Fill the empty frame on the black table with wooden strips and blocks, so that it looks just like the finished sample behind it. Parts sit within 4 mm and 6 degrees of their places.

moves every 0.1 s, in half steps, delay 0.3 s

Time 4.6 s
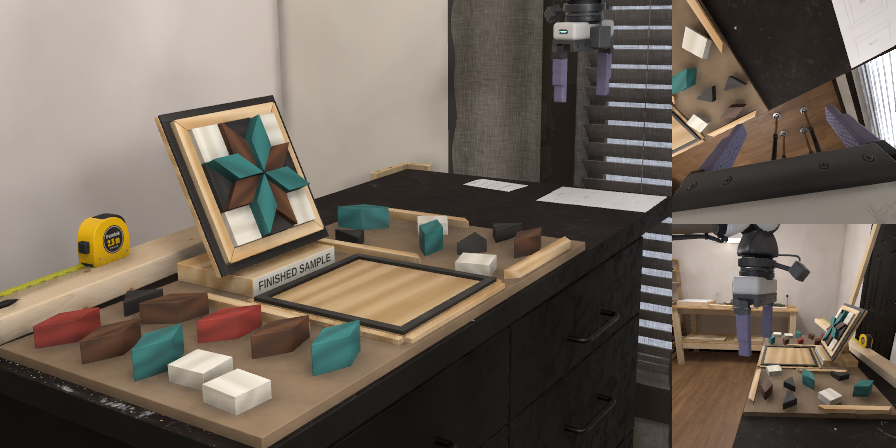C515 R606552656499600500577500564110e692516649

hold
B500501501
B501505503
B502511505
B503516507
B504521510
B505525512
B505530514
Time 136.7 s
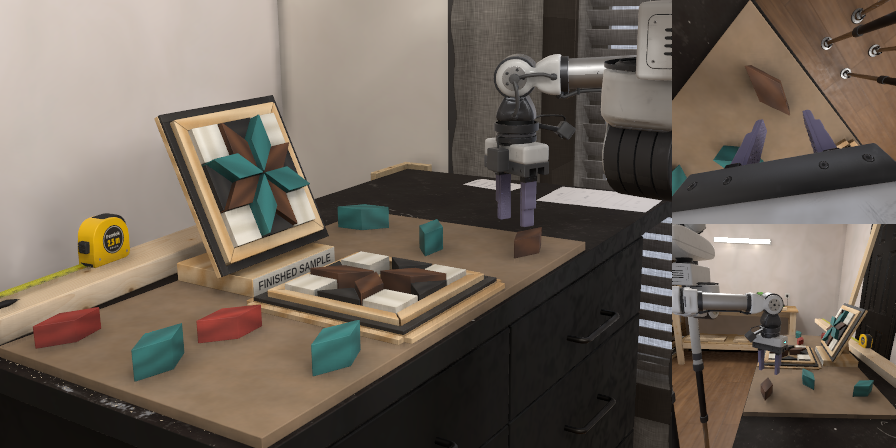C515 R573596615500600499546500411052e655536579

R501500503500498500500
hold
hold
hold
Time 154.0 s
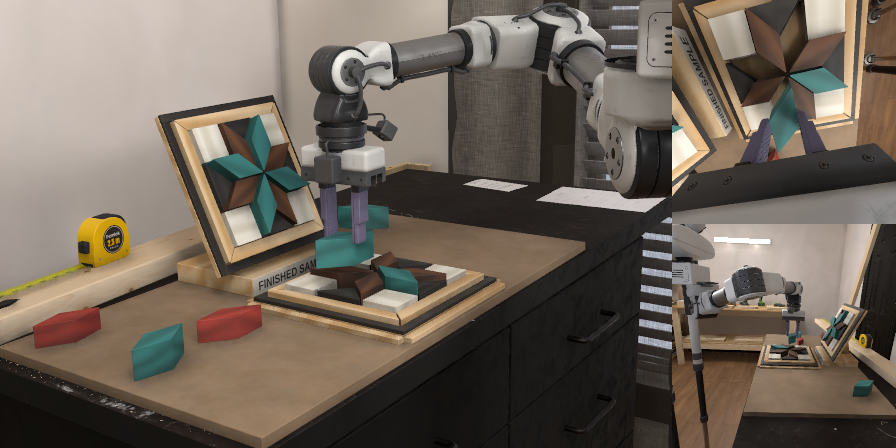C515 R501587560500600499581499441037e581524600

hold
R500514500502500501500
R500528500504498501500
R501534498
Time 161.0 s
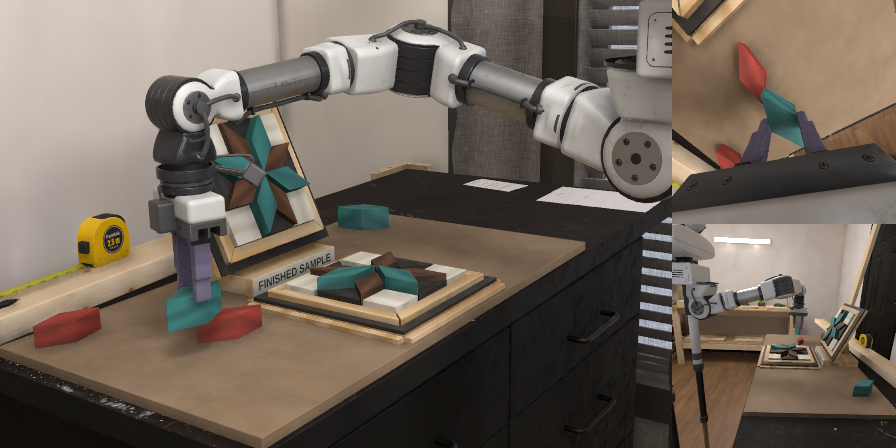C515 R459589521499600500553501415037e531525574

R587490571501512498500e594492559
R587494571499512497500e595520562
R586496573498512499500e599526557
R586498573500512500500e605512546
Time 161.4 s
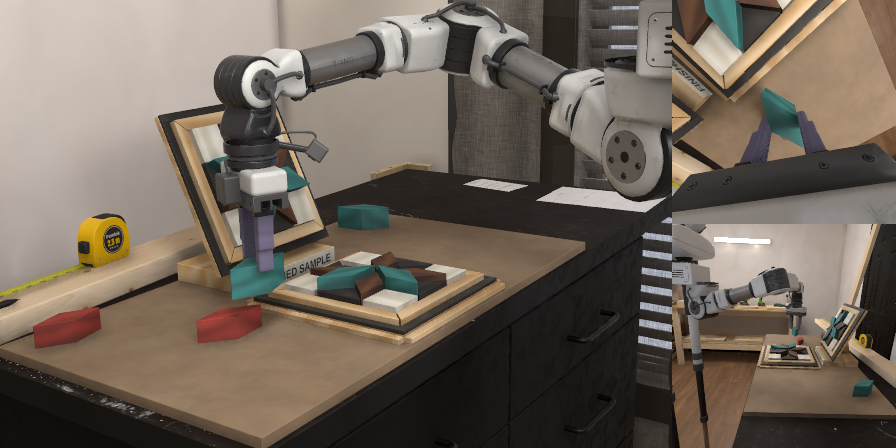C515 R477586536499600500545501410037e550521588

R588500574501512498500
R586500573501512498500
R586502573501514498500
R587504571500514500500
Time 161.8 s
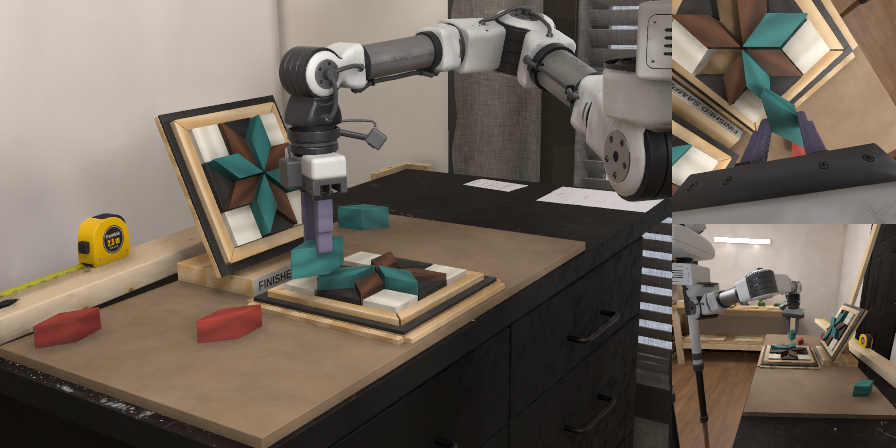C515 R496585552499600500536500407037e573524598

R585506571498516499500
R573506562499518497500
R552508544501518498500
R528506523500514500500
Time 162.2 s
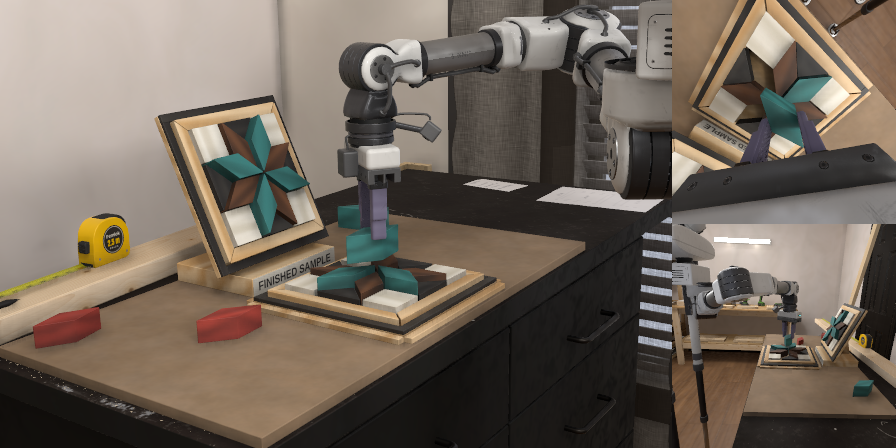C515 R515586567499600500526500403037e599525601

R509502510500508500500
hold
R500500500
hold
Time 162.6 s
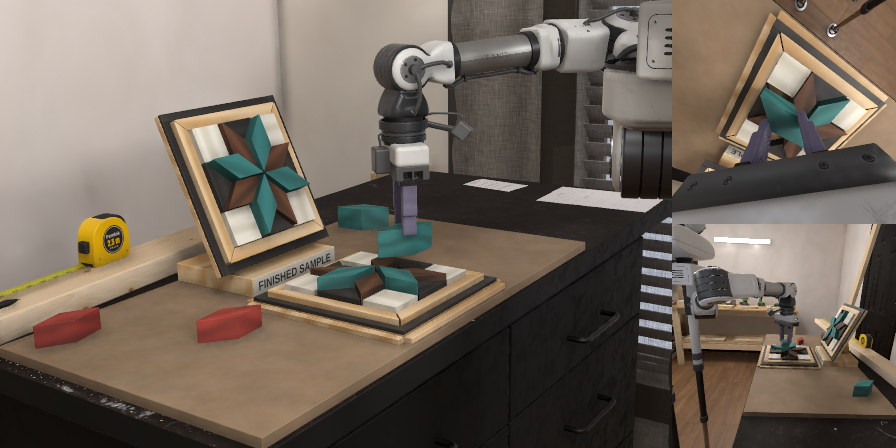C515 R523587574500600500516500401037e609526600

R500508500
R500524500
R501534498503498499500
R501532498
R500526500500500500500
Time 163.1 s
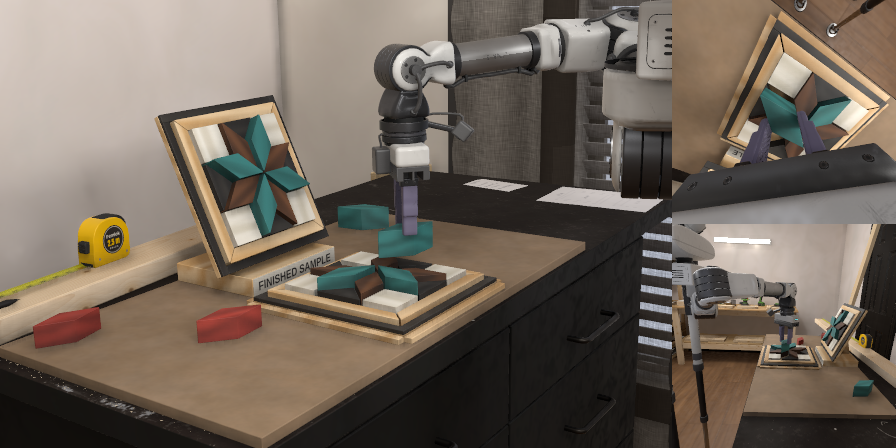C515 R523589574500600500516500401037e609527600

R498518499
R498512499
R500508500
R500510500
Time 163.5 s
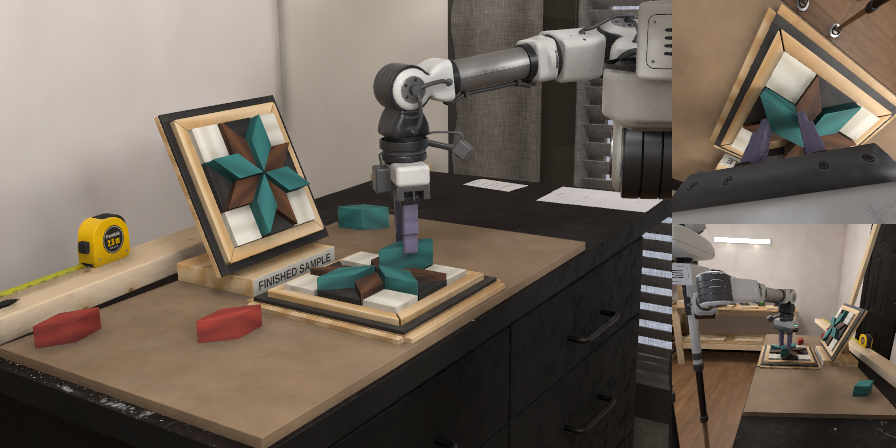C515 R523595574500600501516500401037e608529601

R500512500
R500514500
R500514500
R500510500
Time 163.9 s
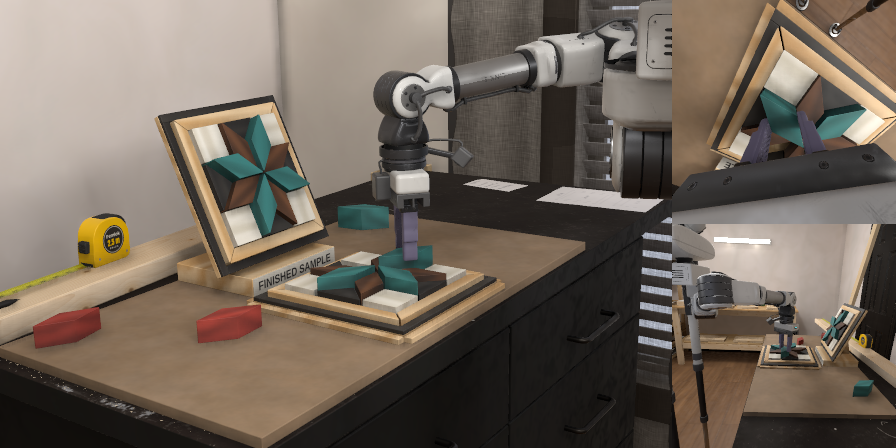C515 R523598574500600500516500401037e607530601

hold
R500502500
hold
hold
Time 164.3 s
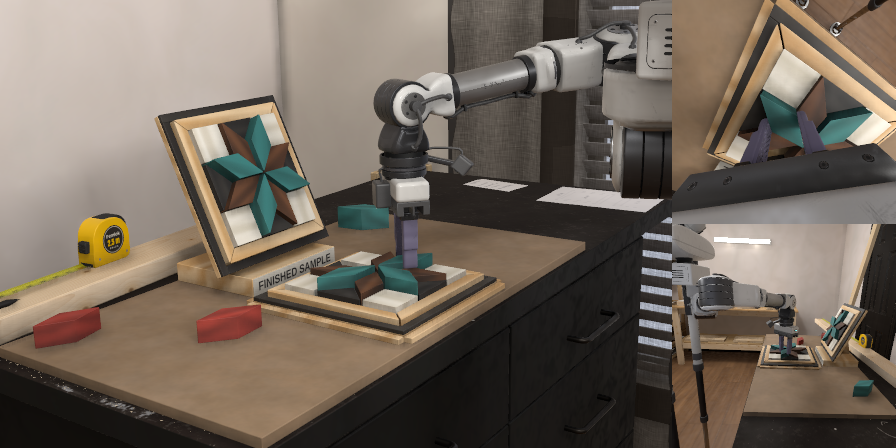C515 R523600574500600501516501401037e607531601

R500502500500500500515
hold
hold
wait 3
R500492506
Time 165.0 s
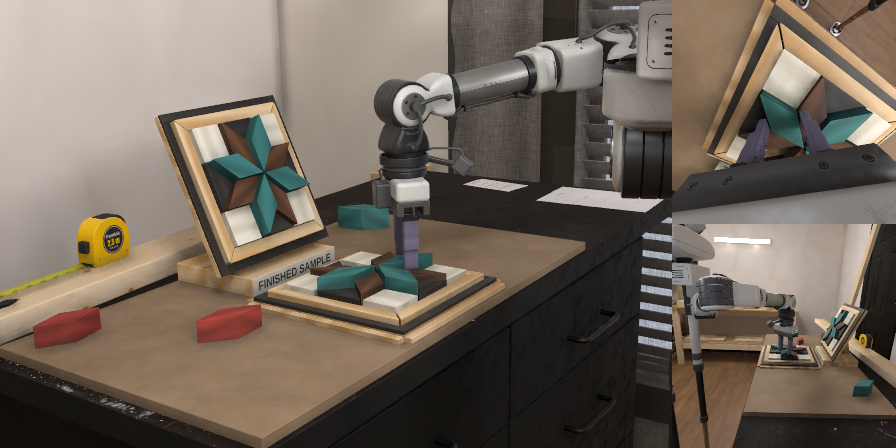C515 R523600574500600501516500401052e607531602

R498478516
R493474542500498500500
R487480578
R482488604500498500500
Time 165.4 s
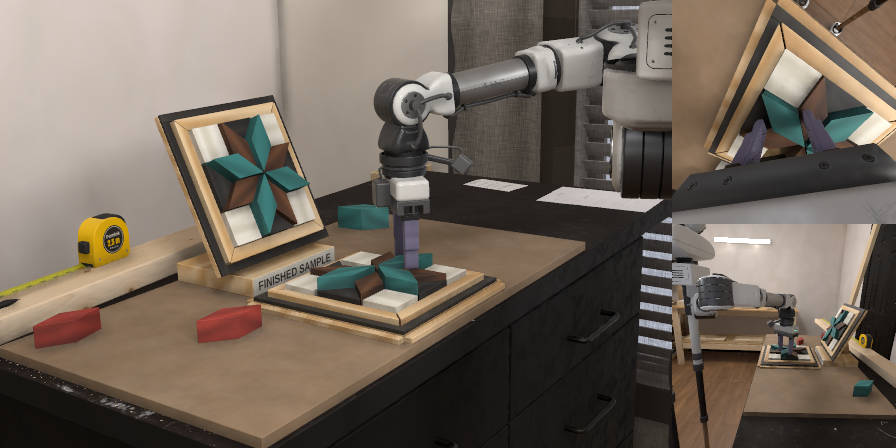C515 R522598575500600501516501401052e608530601

R482494610500498500500
R482496610
R482496610502498501500
R482496610
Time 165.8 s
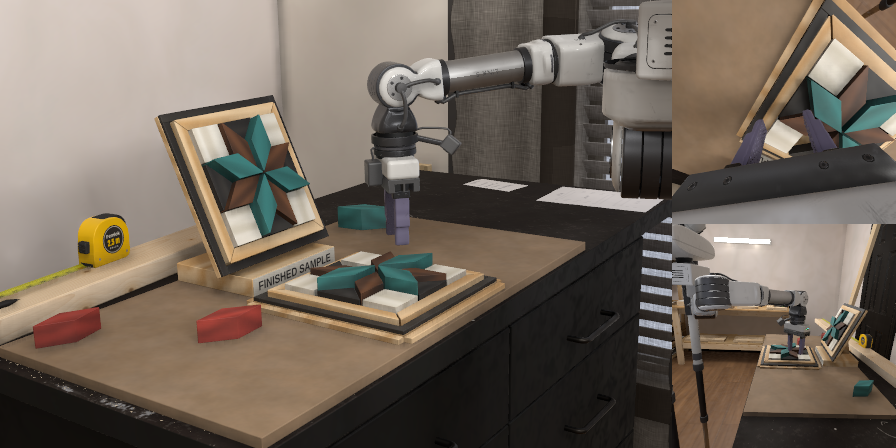C515 R519595595500600500518500402052e609531601

R480498610500498500500
R479500612
R481500612502498501500
R482500610
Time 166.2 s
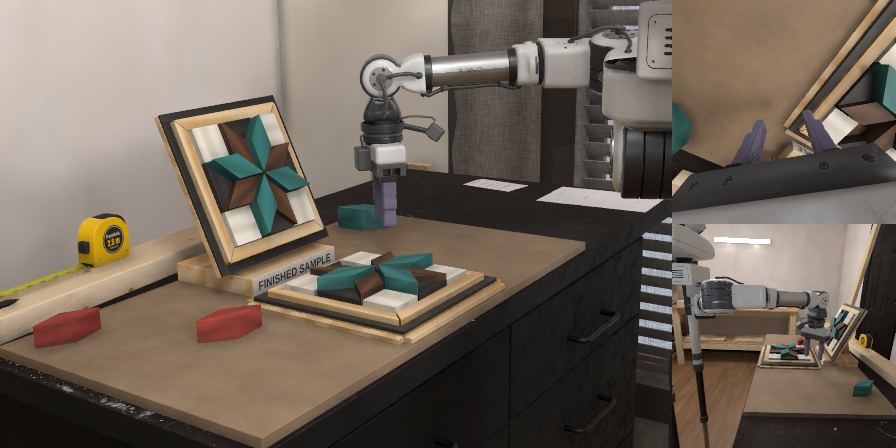C515 R516594619500600500519500402052e604534603

R480500610502498501500
R480502610
R479504612502498501500
R482508598
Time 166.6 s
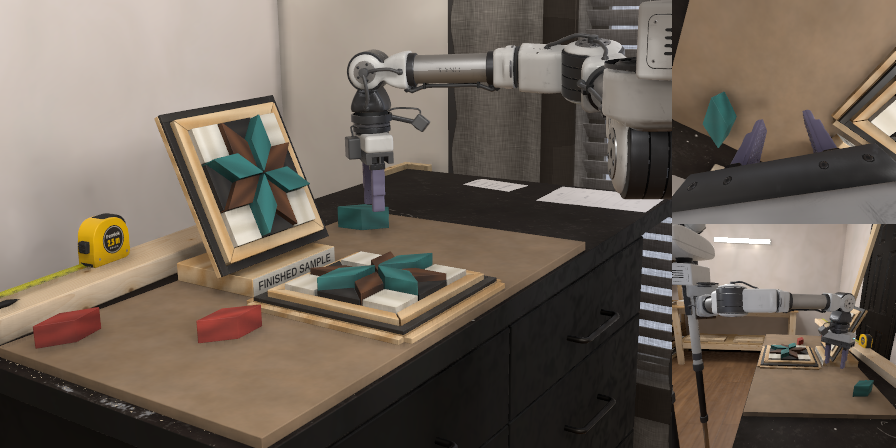C515 R512594643500600499520499402052e592537604

R486512574503498499500
R490510545
R493506519502498501500
hold
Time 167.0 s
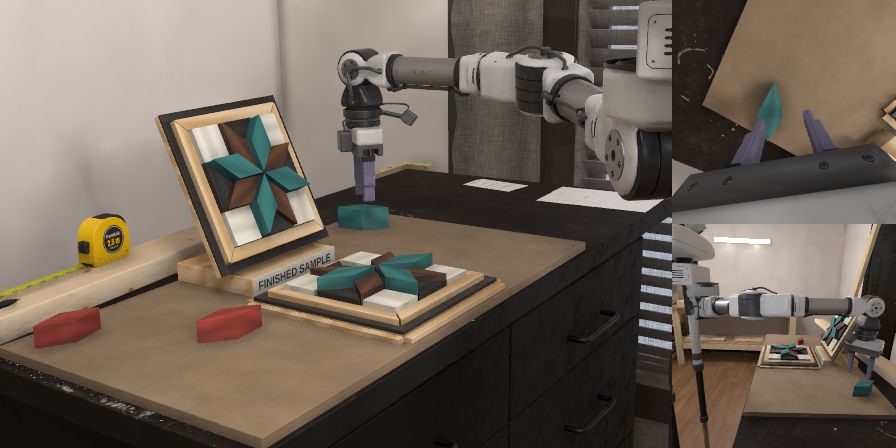C515 R509595663500600499521499402052e574541602

hold
hold
hold
hold
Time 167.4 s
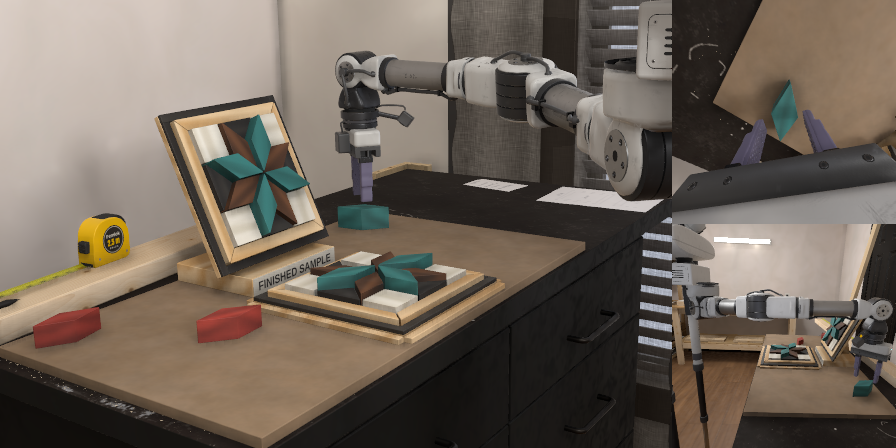C515 R508596666500600499522500403052e571542601

hold
R499500497
hold
R500500500
hold
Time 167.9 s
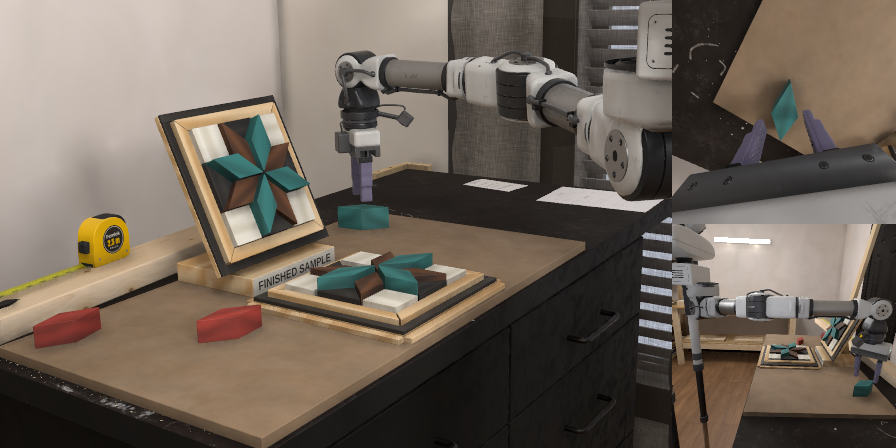C515 R508596666500600500522500402052e571542601

R500508500
R500520500
R502526501
R502526501
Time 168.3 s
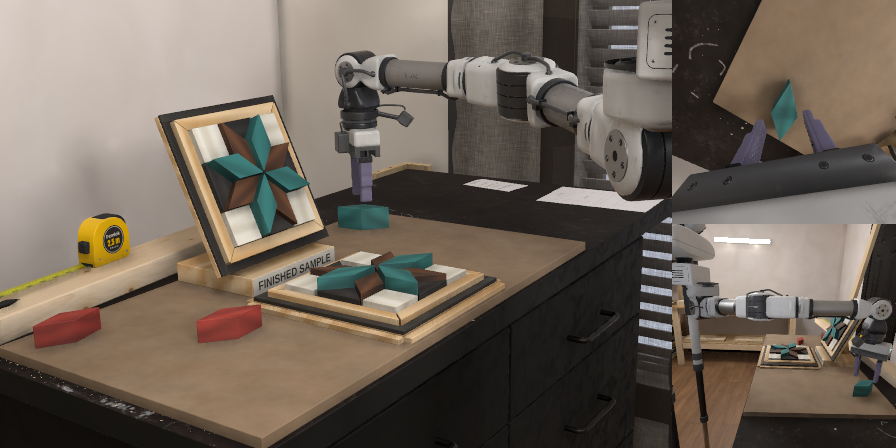C515 R508597666500600500522500403052e571542601

R502518501
R500508500
R500502500
R500500500500498500500
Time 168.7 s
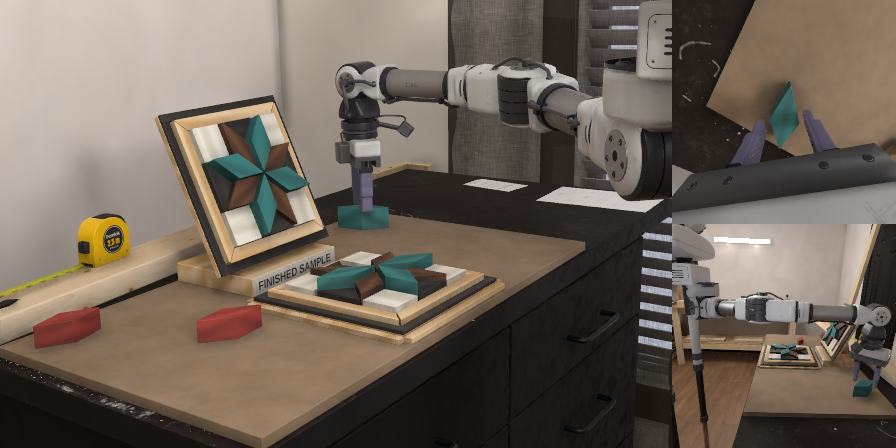C515 R508602666500600500522500403052e572544602

hold
R500500500
R500500500500500500480
hold
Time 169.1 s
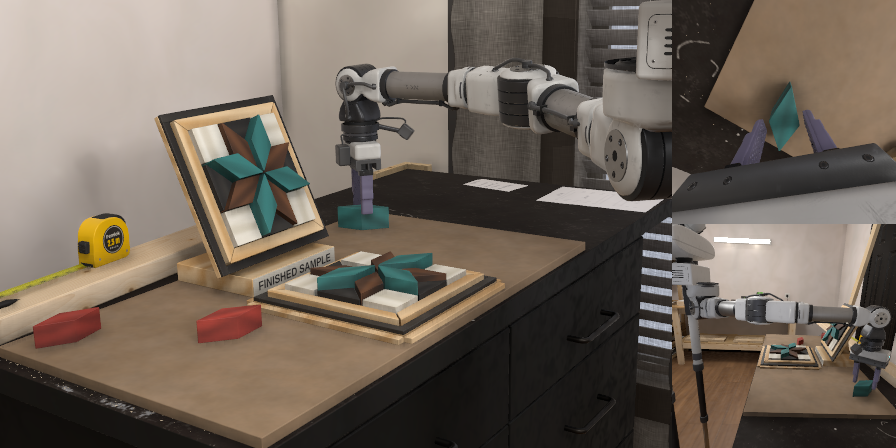C515 R508602666500600500523500403052e572544602

hold
hold
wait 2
R507496492500504500500
R518488479500512500492
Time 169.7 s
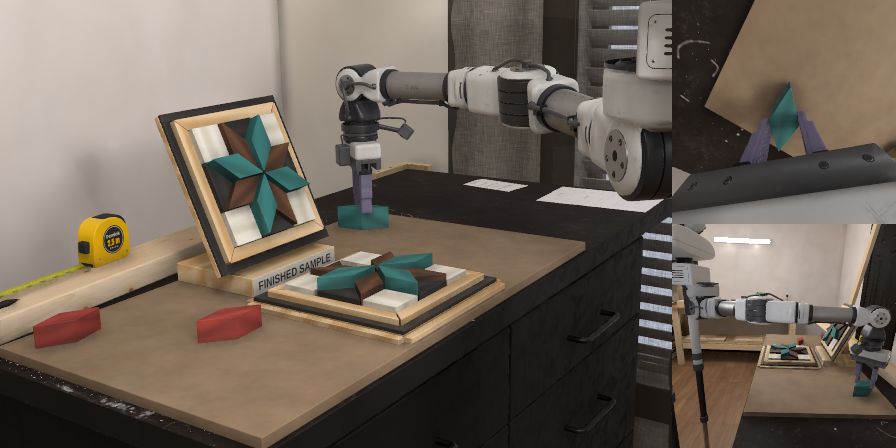C515 R508602666500600500523500403037e572544602

R525480454500520500500
R528478421500526500500
R524478398500530500500
R514478388498528499500
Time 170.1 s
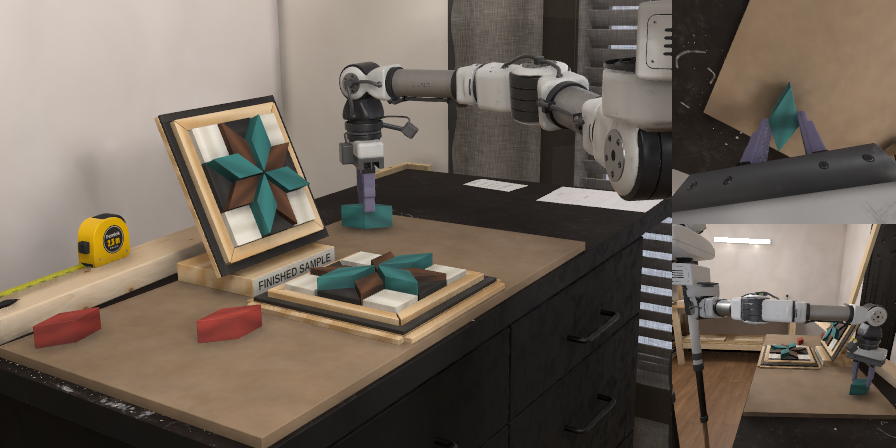C515 R511600661500600500515500401037e581542603

R502478386498524499500
R495480388498524499500
R491478388497524501500e523482495
R487478389497522501500e514484497
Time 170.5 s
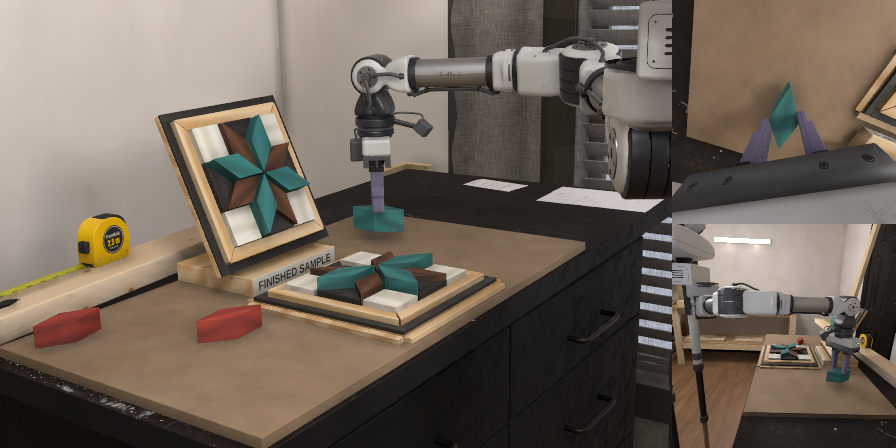C515 R515595638500600501495501400037e598536603

R487480389498522499500
R482480390500522500500
R480482389500524500500
R478482390498526499500
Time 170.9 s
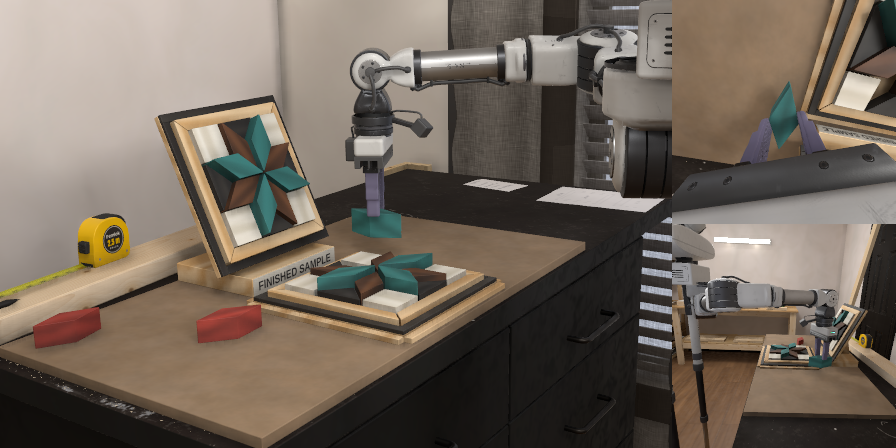C515 R512590614500600500478500403037e601531602

R479486393498528499500
R478492396500532500500
R482498419500532500500
R488502451498528499500
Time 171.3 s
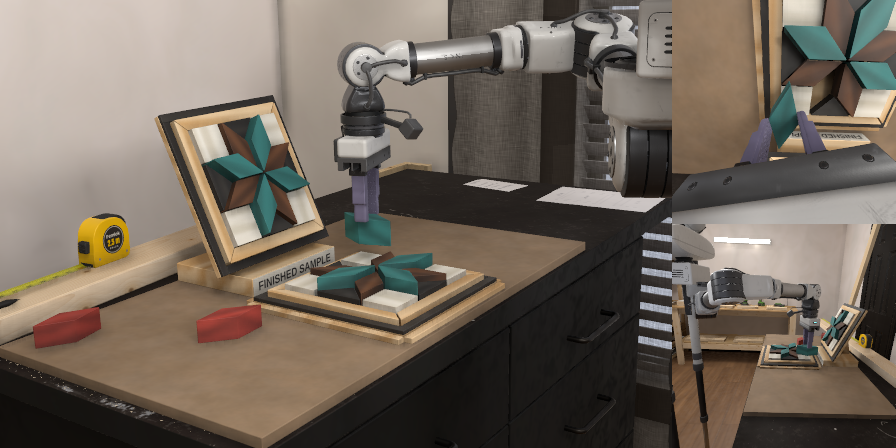C515 R508587590500600500459501409037e597525601

R495504479497520501500
hold
hold
hold
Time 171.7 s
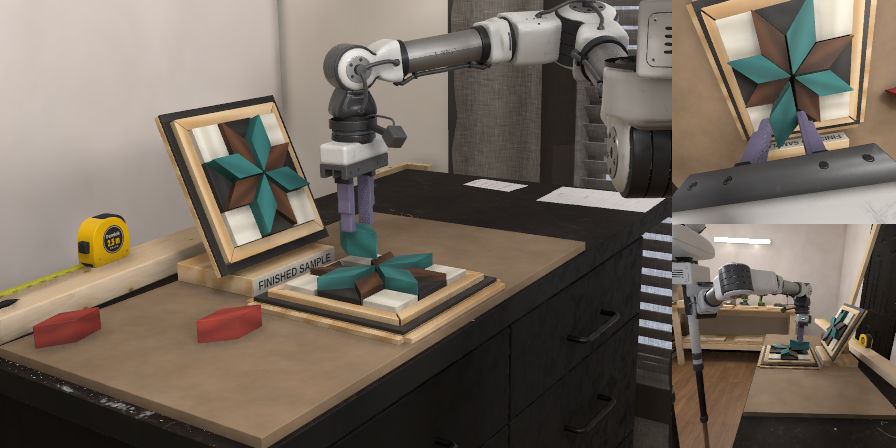C515 R505587578500600500442500419037e591522600

hold
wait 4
R499512502
R499522502502500501500
R500520500
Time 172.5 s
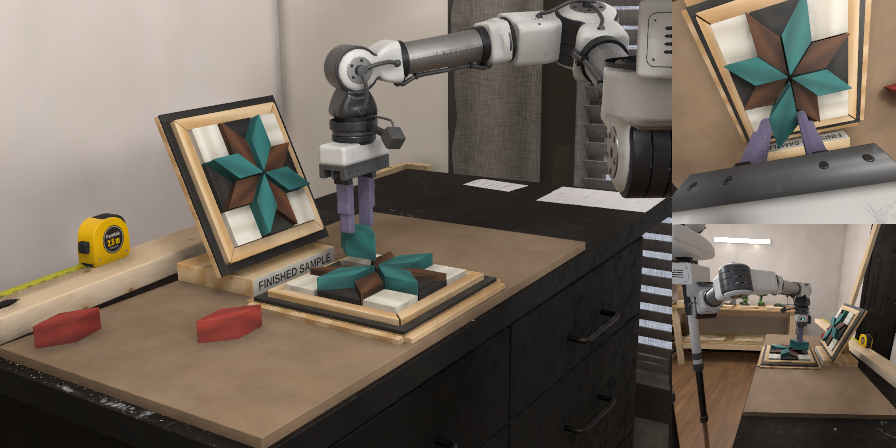C515 R505587578500600500441500419037e592522600

R501512498
R501512496
R501512496
R501510498
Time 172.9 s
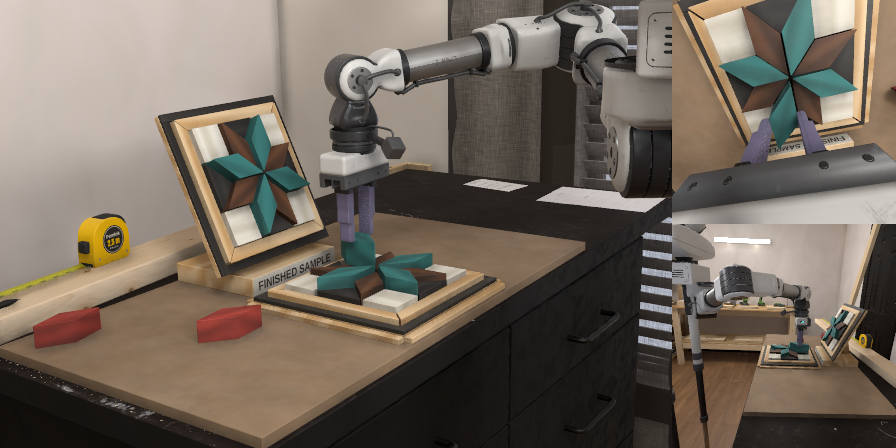C515 R505591578500600501441500419037e591523601

R500510500
R500520500
R500528500
R500524500
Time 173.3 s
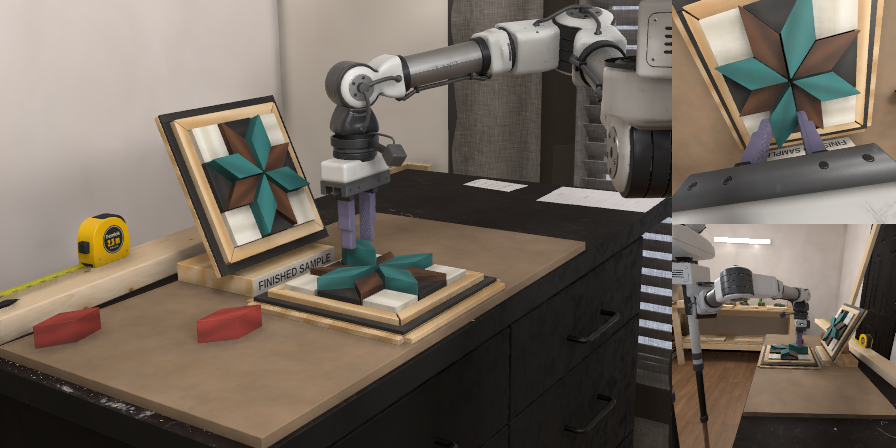C515 R505594578500600501441500419037e591524601

R500514500
R501506498
hold
hold
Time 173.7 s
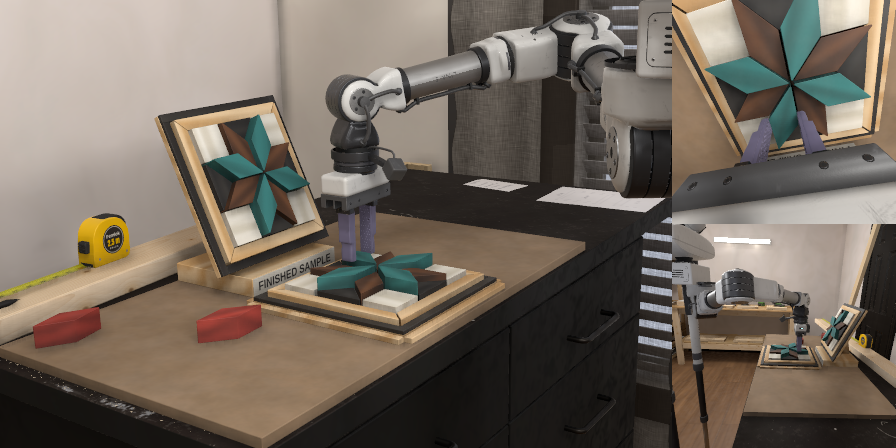C515 R505598578500600501441500419037e591526601

R500502500500500500513
hold
hold
hold
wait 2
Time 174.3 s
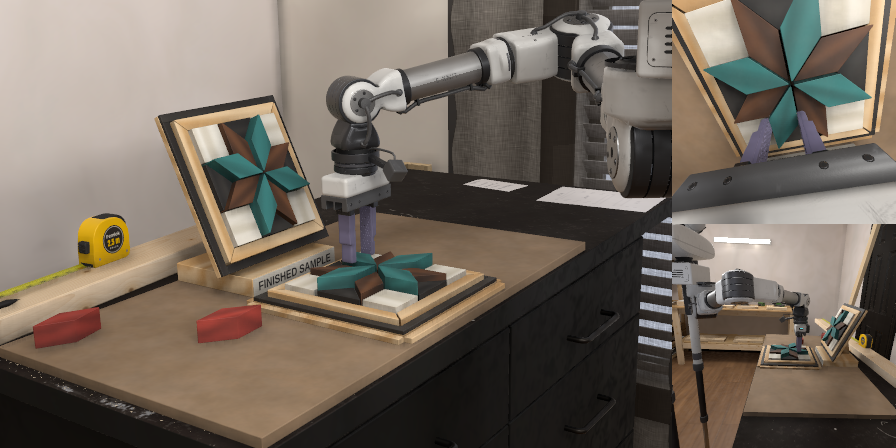C515 R505598578500600501441500419041e591527601

R501496498
R504478499
R510458501
R522442504
R535438504
